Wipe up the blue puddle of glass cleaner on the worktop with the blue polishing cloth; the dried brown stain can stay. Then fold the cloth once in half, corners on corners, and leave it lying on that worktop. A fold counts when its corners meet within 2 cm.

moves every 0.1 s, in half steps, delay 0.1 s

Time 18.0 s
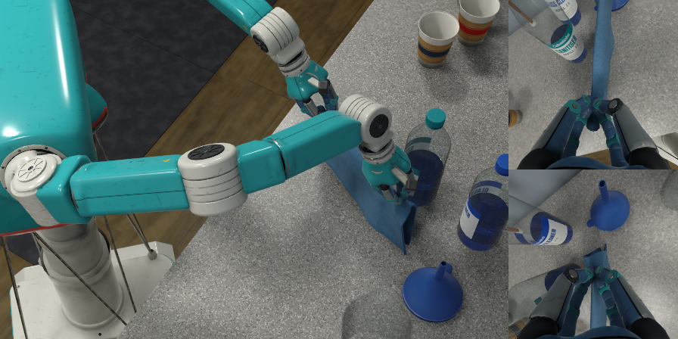C555 R565825462537592488411539525000t500496623i504500624m500509623r491500623e482767433 L536826509550582472471485405001t500504623i505500624m500490623r492500623e460790577

hold
R488502493506500495500 L489500494505498494500
R476506485513498490500 L477506487508494489500
R461512475515498486500e468478430 L460510477508494489500
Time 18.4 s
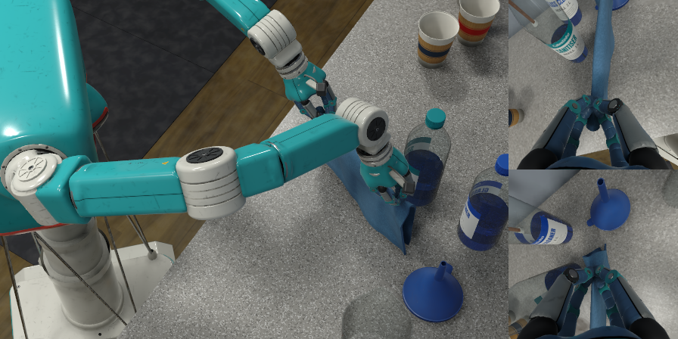C555 R563826462540591491412541526000t500496623i504500624m500509623r491500623e481766430 L535827508553581474472488405001t500504623i505500624m500490623r492500623e460789578

R449518469515498486500 L449514469510494490500
R441520465514498488500 L443520467508494493500
R436524462513498490500 L438524463504496495500
R433526462513496490500 L436524462501496496500
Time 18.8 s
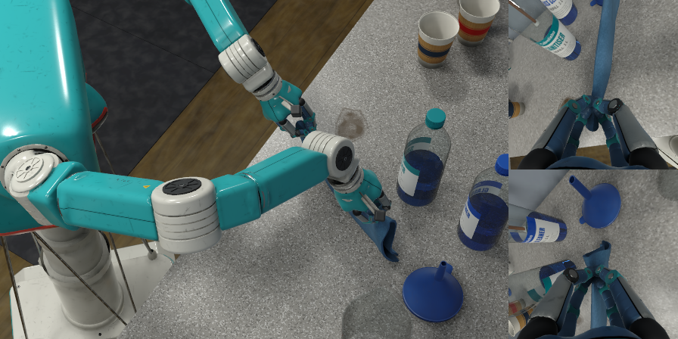C555 R553831455549587501416546530000t500496623i504500624m500509623r490500623e473762414 L524831502559579481476495403001t500504623i505500624m500490623r492500623e460788577

R433530462512496491500 L435524463500496497500e500514483
R435536463510498490500 L437530464496496499500
R441542465509498492500 L441538465493496500500
R447550470509498494500 L449548471490496500500
